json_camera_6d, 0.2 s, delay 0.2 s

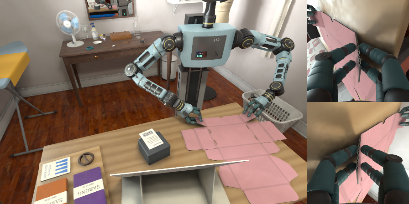R 263 104 1053, 79 56 26, 61 -66 -43, 3, tips 19 -7 131, 19 13 131, -19 13 131, -19 -10 131. L 568 75 1082, -71 69 12, 63 55 55, 4, tips 18 9 131, 19 -11 131, -19 -12 131, -19 8 131. Base. Camera 1520, -2 -80 -60
{"right": {"position": [0.263, 0.104, 1.053], "rotation": [0.067, -0.499, 0.864, 0.614, -0.662, -0.430], "gripper": 0.003, "thumb": [0.019, -0.007, 0.131], "index": [0.019, 0.013, 0.131], "middle": [-0.019, 0.013, 0.131], "ring": [-0.019, -0.010, 0.131]}, "left": {"position": [0.568, 0.075, 1.082], "rotation": [-0.315, -0.466, 0.827, 0.631, 0.548, 0.549], "gripper": 0.004, "thumb": [0.018, 0.009, 0.131], "index": [0.019, -0.011, 0.131], "middle": [-0.019, -0.012, 0.131], "ring": [-0.019, 0.008, 0.131]}, "base": [0.000, 0.000, 0.000]}

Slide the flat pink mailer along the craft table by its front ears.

{"right": {"position": [0.258, 0.080, 1.086], "rotation": [0.067, -0.498, 0.864, 0.626, -0.654, -0.425], "gripper": 0.000, "thumb": [0.019, 0.006, 0.125], "index": [0.019, -0.005, 0.123], "middle": [-0.019, -0.005, 0.123], "ring": [-0.019, 0.009, 0.122]}, "left": {"position": [0.563, 0.050, 1.115], "rotation": [-0.307, -0.466, 0.830, 0.640, 0.544, 0.542], "gripper": 0.000, "thumb": [0.018, 0.003, 0.129], "index": [0.019, -0.003, 0.128], "middle": [-0.019, -0.004, 0.128], "ring": [-0.019, -0.001, 0.128]}, "base": [0.000, 0.000, 0.000]}
